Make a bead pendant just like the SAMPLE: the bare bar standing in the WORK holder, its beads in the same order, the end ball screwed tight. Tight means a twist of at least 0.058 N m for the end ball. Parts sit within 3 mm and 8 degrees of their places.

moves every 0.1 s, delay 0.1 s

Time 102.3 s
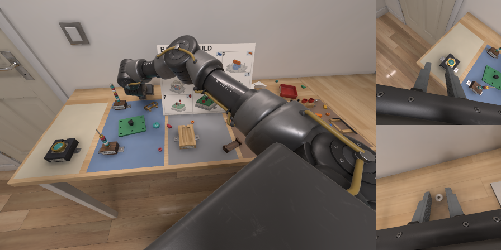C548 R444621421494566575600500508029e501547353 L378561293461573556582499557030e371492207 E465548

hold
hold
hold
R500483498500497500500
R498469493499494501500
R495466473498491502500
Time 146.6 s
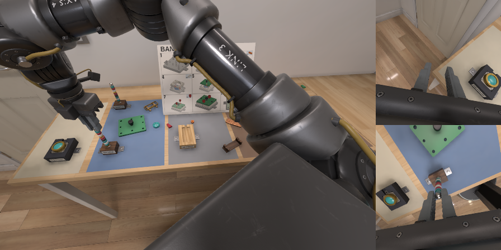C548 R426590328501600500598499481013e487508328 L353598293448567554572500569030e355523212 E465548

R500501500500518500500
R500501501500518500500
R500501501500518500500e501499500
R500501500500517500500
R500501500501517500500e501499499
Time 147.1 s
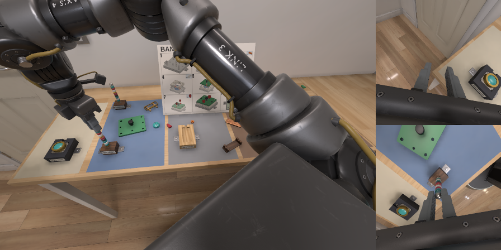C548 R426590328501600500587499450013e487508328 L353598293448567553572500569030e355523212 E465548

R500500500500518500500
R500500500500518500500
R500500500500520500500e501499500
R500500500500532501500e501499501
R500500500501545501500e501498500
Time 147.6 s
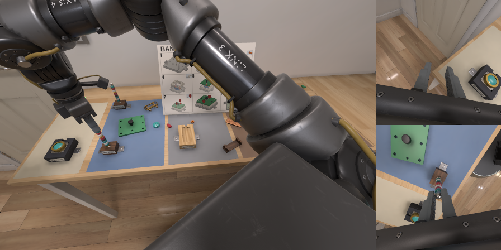C548 R426590327501600500566500425013e487508328 L353598293449567553572500569030e355523212 E465548

R500501500501552500500e501499499
R500501501500554500500e500500499
R500501501500554500500e500500500
R500501501500555500500
R500501500501555500500e500505503
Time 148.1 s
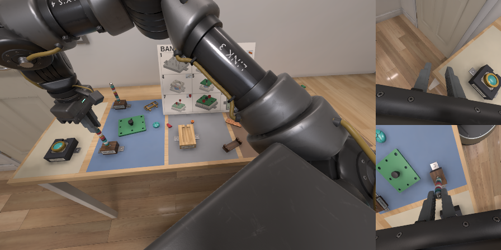C548 R426590328501600500494500400013e487508328 L353598293448567554572500569030e355523212 E465548

R500501500501551501500e501502502
R500501501500532501500
R500500501500513500500
hold
hold
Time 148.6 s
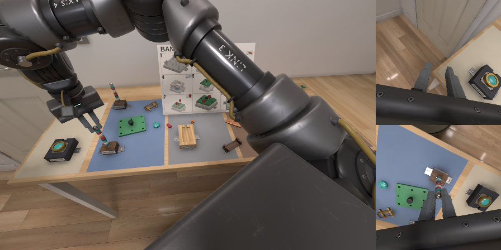C548 R426590328500600500426500433013e487509329 L353598293448567554572500569030e355523212 E465548

hold
R501501500500500500510
R501501500500500500508
hold
hold
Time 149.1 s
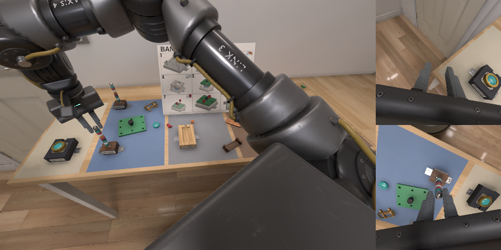C548 R426590327501600500426501433022e487509329 L353598293448567554572500569030e355523212 E465548

R500499500500486500500
R500499500500463500500
R500499500500444500500e503486491
R501500500500437500500
R501500500500437500500
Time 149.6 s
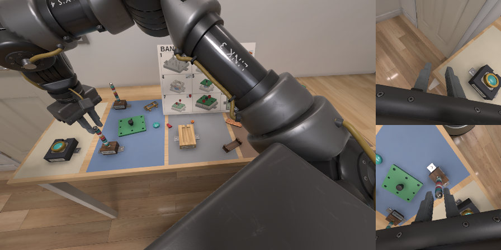C548 R426590328500600501472501404021e488507327 L353598293449567553572500569030e355523212 E465548

R500500500500437500500e501486489
R500499500500437499500
R500499500500437499500
R500500500499437500500e501496496
R500500500499437500500e501500501
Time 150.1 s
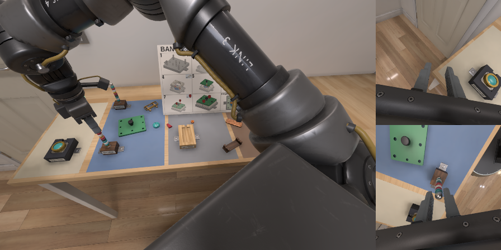C548 R426590328501600501567500425021e488500321 L353598293448567553572500569030e355523212 E465548

R500500500500437500500e500501502
R500500500500436500500e500500500
R501500500500436500500e500500500
R501500500500437500500e500501501
R500499500500437500500e500501501
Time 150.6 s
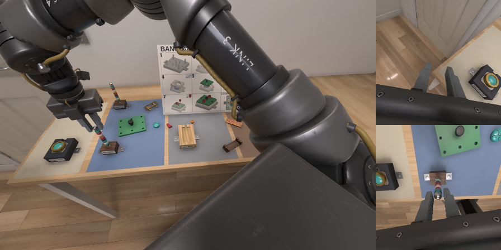C548 R426590328500600500593499538021e488500322 L353598293449567553572500569030e355523212 E465548

R500500500500436500500e499500500
R500500500500436500500e500499499
R500500500500437499500e500499499
R501500500500437499500e500500500
R500500500500436500500e500500501
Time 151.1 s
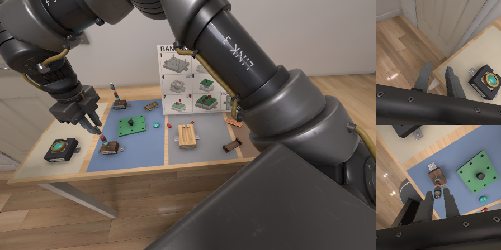C548 R426590328501600501506499600021e488500321 L353598293448567554572500569030e355523212 E465548

R500500500499437500500e501501501
R500500500499437499500e500500499
R500499500500437499500e500499499
R500499500500437500500e500499499
R500500500500437500500e501500500
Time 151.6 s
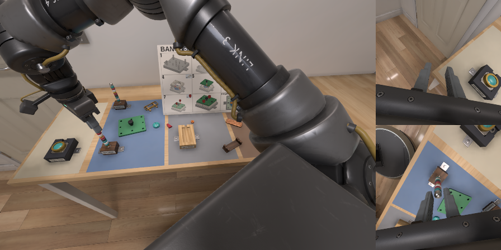C548 R426590328501600501413500549021e488500321 L353598293449567554572500569030e355523212 E465548

R501500500500437500500
R500500500500450500488
R501500500500473499500
hold
hold
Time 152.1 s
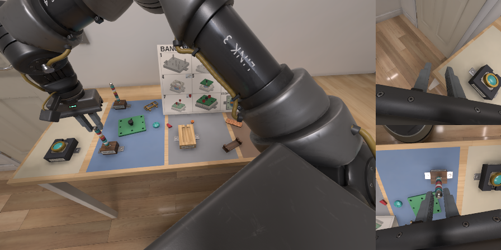C548 R426590328500600501404501472020e488498319 L353598293448567554572500569030e355523212 E465548

hold
hold
R500500500500500501495
hold
hold
R500500500500524500500
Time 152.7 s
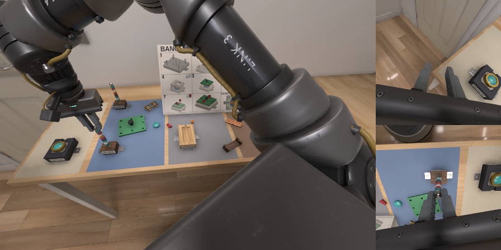C548 R426590328500600501404501472014e489498319 L353598293449567554572500569030e355523212 E465548

R500500500500547500500
R500500500500558500500
R500500500500558501500
R500500500500559501500
R500500500500559501500
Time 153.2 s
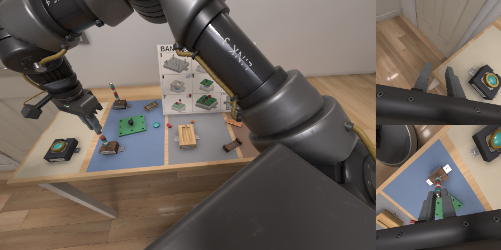C548 R426590327501600500410500543014e488502323 L353598293449567553572500569030e355523212 E465548

R500500500500559500500
R500500500500559500500
R500500500501559500500e498509506
R500500500501559500500e499504502
R500500500500559500500e499500499
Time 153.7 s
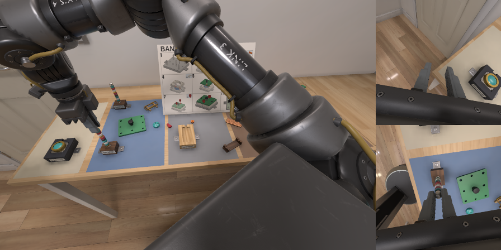C548 R426590328500600500491500600013e488508328 L353598293449567554572500569030e355523212 E465548

R501500500500558500500e500499499
R500500500501558500500e500500500
R500500500501559500500e500502501
R500500500500559500500e500499499
R501500500500556500500
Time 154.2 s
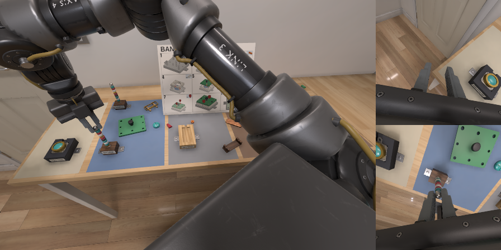C548 R426591328501600500581499558013e487508328 L353598293448567554572500569030e355523212 E465548

R501500500500543500500e501499500
R500500500500530500500
R500500500501522500500
R500500500500520500500e500501500
R500500500500519500500
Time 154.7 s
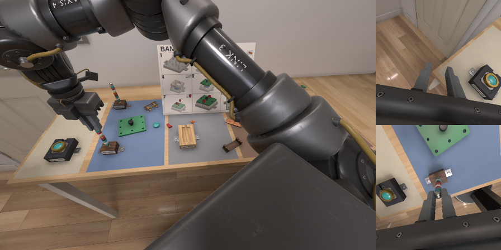C548 R426590328501600500600499491013e487509328 L353598293448567553572500569030e355523212 E465548

R500500500500519500500e502497499
R500500500500519500500
R501500500500519500500
R500500500500519500500e501499500
R500500500500519500500
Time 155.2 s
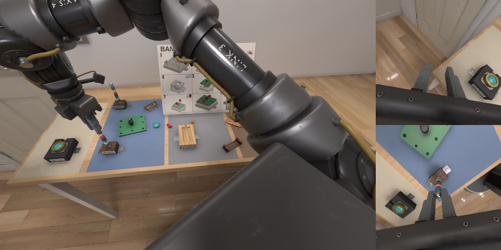C548 R426590328501600500591499458013e487509328 L353598293448567554572500569030e355523212 E465548

R500500500501519500500e501498499
R500500500500520501500
R500500500500519500500
R500500501500519500500e500501500
R500500500500519500500e501497498
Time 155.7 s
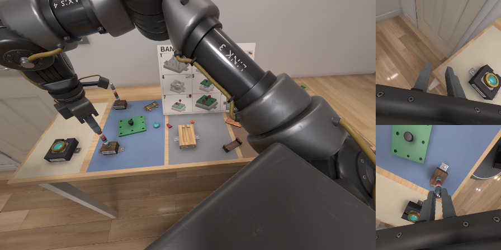C548 R426591328500600500571500430013e487509329 L353598293448567554572500569030e355523212 E465548

R501500500500520500500
R501500500500520500500
R500500500500522500500e501499500
R500500500500534500500e500499499
R500500500501549500500e500499499
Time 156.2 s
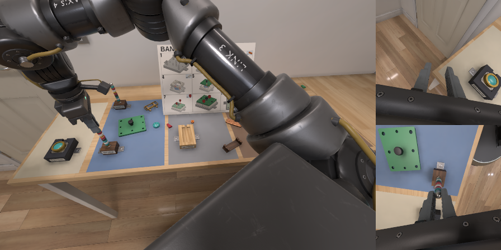C548 R426591328501600500542500409013e488508329 L353598293449567553572500569030e355523212 E465548

R500500500501557500500e501499499
R500500500501558501500e501500501
R500500500500558501500
R501500501500555501500e500504504
R500500501500535500500
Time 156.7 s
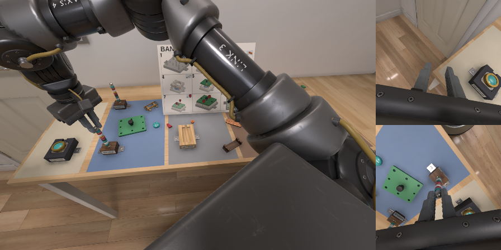C548 R426590328500600501450501413013e487509329 L353598293449567554572500569030e355523212 E465548

R500500500500515500500
hold
hold
hold
R501500500500500500510
R501500500500500500508
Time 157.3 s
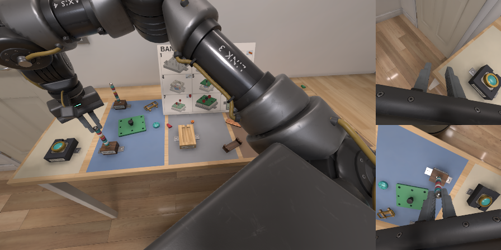C548 R426590328500600500426500433013e487510329 L353598293448567553572500569030e355523212 E465548

hold
R500500500
R500500500500486500500
R500500500500463500500e501490493
R500500500500445500500
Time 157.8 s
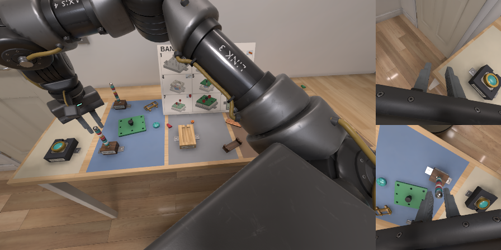C548 R426591328500600500435500424021e488509329 L353598293449567553572500569030e355523212 E465548

R500499499500438500500
R500499500500436500500e501485489
R500500500500436499500
R501499500500437499500
R501500500500437500500
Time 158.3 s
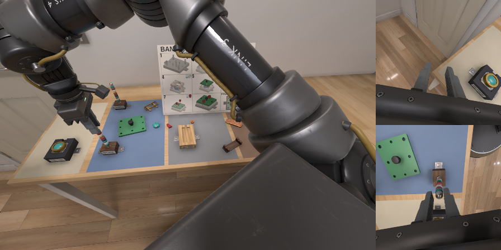C548 R426591327501600500538500408021e488502324 L353598293448567553572500569030e355523212 E465548

R500499501500437500500e502496498
R500499500499436500500
R500500500499437500500e500500500
R500500500500437500500e500501500
R500500500500437500500e500502501
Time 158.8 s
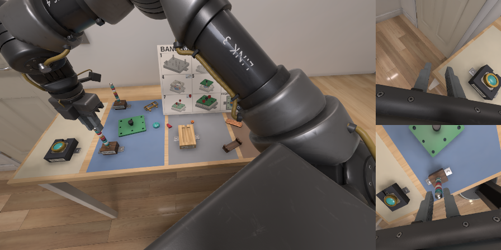C548 R426591328500600500599500483021e488500321 L353598293448567553572500569030e355523212 E465548

R500500500500436500500e500501501
R501500500500437500500e500500501
R501500500500437500500e500501502
R500500500500437500500e500499499
R500500500500436500500e500498498
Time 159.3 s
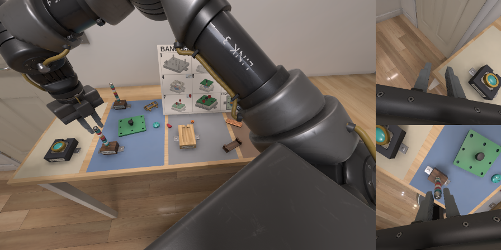C548 R426591328500600500559500581021e489500322 L353598293449567554572500569030e355523212 E465548

R500500500500437500500e500499499
R500500499500436499500e500501501
R501500500500436499500e499502501
R500500500500437500500e500501501
R500500500499437500500e501500501
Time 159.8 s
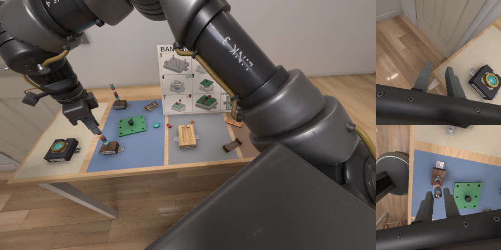C548 R426591328501600501442500582021e488500322 L353598293449567553572500569030e355523212 E465548

R500499500499437500500e500498498
R501499500500436499500e500498498
R500500500500437500500
R500500500500451500488
R501500500500474500500
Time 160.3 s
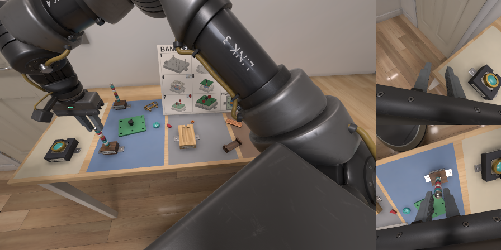C548 R426591328500600500401500485021e488499321 L353598293449567554572500569030e355523212 E465548

hold
R500500500
hold
R500500500500501500495
hold
R500500500500500500500
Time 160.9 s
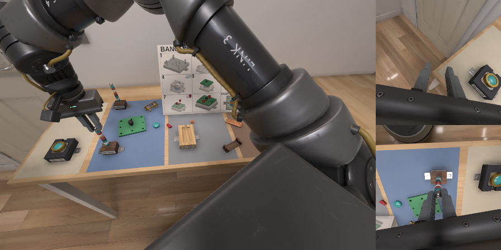C548 R426591328500600500404500472014e488498319 L353598293449567553572500569030e355523212 E465548

hold
hold
R500500500500523500500
R500500500500546500500
R500500500500559500500
R500500500501559500500
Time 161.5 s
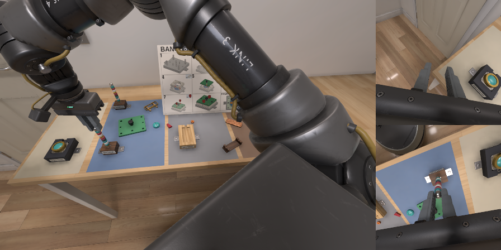C548 R426591328501600500401501513014e488500321 L353598293449567554572500569030e355523212 E465548

R500500500501558501500
R500500500501558501500
R500500500500559501500
R500500500500559500500
R500500500500558500500e499509506
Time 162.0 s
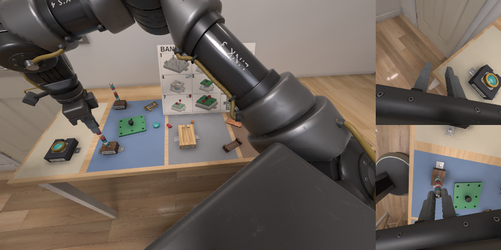C548 R426591327500600500462500592014e488506327 L353598293449567554572500569030e355523212 E465548

R500500500500558500500e500504502
R501500500501559500500e500501500
R501500500501559500500e500500500
R500500500501559500500e501501501
R500500501500559501500e500499500
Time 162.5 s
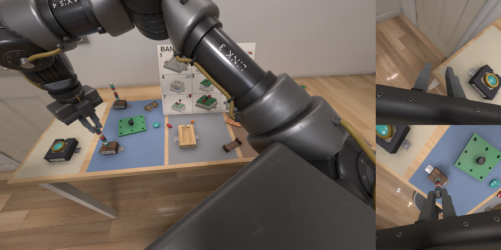C548 R426591327501600500560499580014e488508328 L353598293449567554572500569030e355523212 E465548

R500500501500558500500e501498499
R501500500500557500500
R500500500501543500500e499501500
R500500500500530500500e500498498
R500500500500521500500
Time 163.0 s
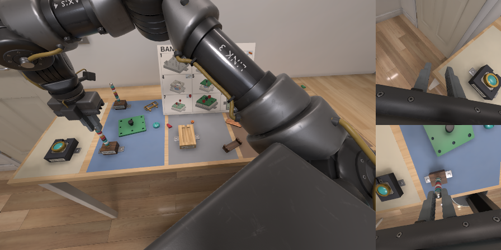C548 R426591328500600500600500503014e488509329 L353598293449567553572500569030e355524212 E465548

R500500499500520500500
R500500500500519500500e500499499
R500500500500519500500
R501500500500519500500e501498500
R501500500500519500500
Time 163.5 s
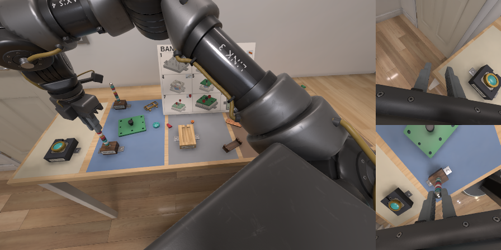C548 R426591328501600500595499468014e487508328 L353598293449567553572500569030e355523212 E465548

R501500500500519500500
R500500500500520500500e500501500
R500500500500519500500e500497497
R500500500500521500500
R500500500501535500500e501500500
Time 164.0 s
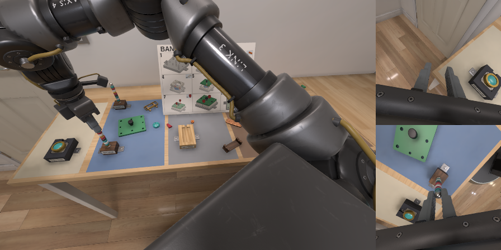C548 R426591328501600500580499440013e487508328 L353598293448567553572500569030e355523212 E465548

R500500500500549501500e501499501
R500500500500557501500e501500501
R500500500500559500500e501501501
R500500501500558500500e499499499
R500500500501558500500e500500500
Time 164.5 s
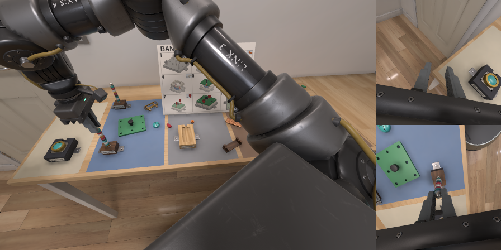C548 R426591327501600500500500400013e488508328 L353598293448567553572500569030e355523212 E465548

R500500500501559500500
R501500500500555500500e500504503
R500500501500537501500
hold
hold
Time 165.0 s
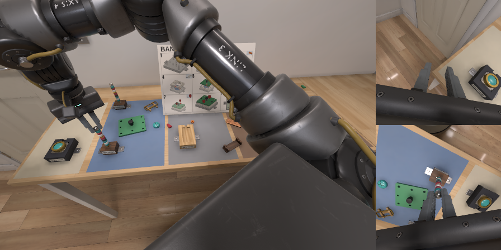C548 R426591328500600500426500433013e487509329 L353598293449567553572500569030e355523212 E465548

hold
R501500500500500500510
R501500500500500500508
hold
hold
hold
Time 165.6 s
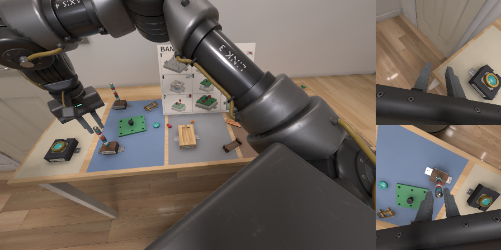C548 R426591328500600501426500433022e488510330 L353598293449567553572500569030e355523212 E465548

hold
R500500499500487500500
R500500500500463499500e500490492
R500499500500444499500
R500499500500437500500
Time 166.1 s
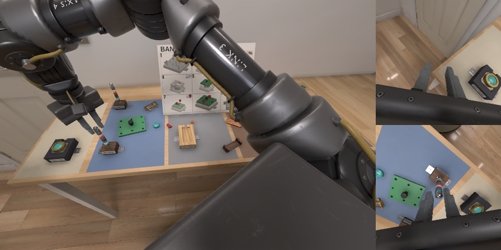C548 R426591328501600501452501413021e488508328 L353598293448567553572500569030e355523212 E465548

R500499500499437500500e503487490
R500500500499437500500
R500499500500437500500
R501500500500437500500
R501500500500437500500e500495496
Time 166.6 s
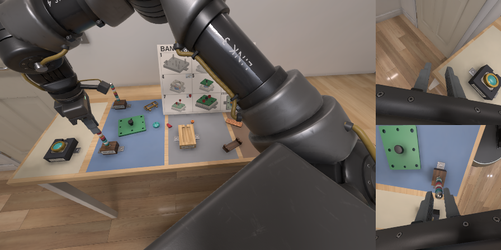C548 R426590328500600500557500418021e488501323 L353598293449567553572500569030e355523212 E465548

R500499500500437500500e500500501
R500500500500437500500
R500500501500437500500e500499499
R500500500500437500500e500501501
R500500499500437500500e500501501
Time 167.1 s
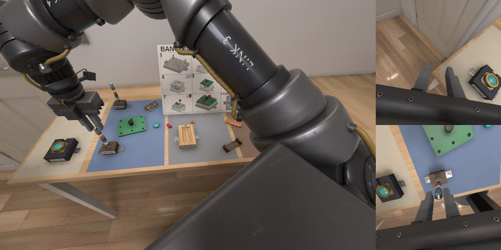C548 R426591328500600500599500516021e488500321 L353598293449567553572500569030e355523212 E465548

R500500500500436499500e500501500
R501500500500436499500e500501501
R500500500500437500500e500501501
R500499500500437500500e501498499
R500499500500436500500e500498498
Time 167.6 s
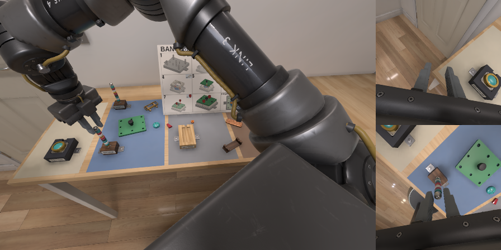C548 R426591328500600500528499596021e488500322 L353598293449567553572500569030e355523212 E465548

R501500500500437499500e500500500
R501500500499436499500e500501501
R500500500499436500500e500501501
R500500500500437500500e500500501
R500500500500437500500e500501500
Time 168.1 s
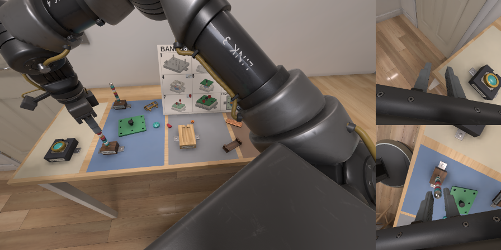C548 R426591328500600500426500567021e488500322 L353598293449567553572500569030e355523212 E465548

R500500500500437500500e500499499
R500500500500437500500
R500499500500450499488
R501500500500474499500
hold
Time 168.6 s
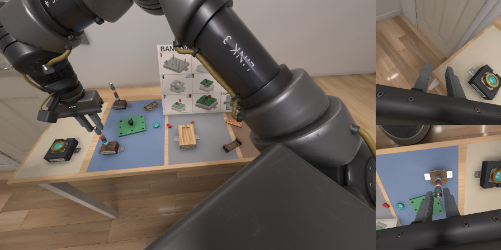C548 R426591328501600501403501474015e488498319 L353598293448567553572500569030e355523212 E465548

hold
hold
R500500500500501500495
hold
R500500500500500500500
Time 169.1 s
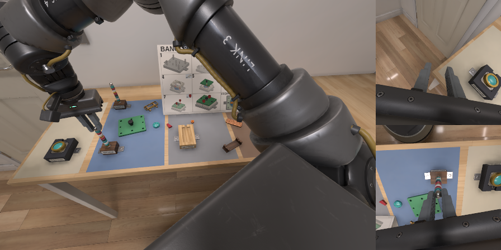C548 R426591328501600501404501473014e488498319 L353598293448567553572500569030e355523212 E465548

hold
R501500500500504500500
R500500500500523500500
R500500500500544501500
R500500500500556501500
R500500500500559501500
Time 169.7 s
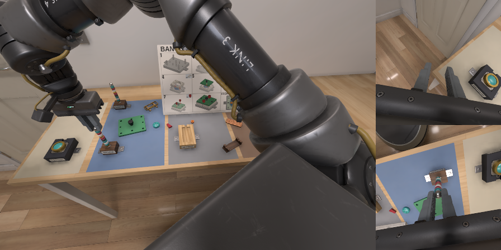C548 R426591328501600500400501503014e488499321 L353598293449567554572500569030e355523212 E465548

R500500500500559500500
R500500500500559500500
R500500500501559500500
R500500500501558500500
R500500500501558501500e499509507
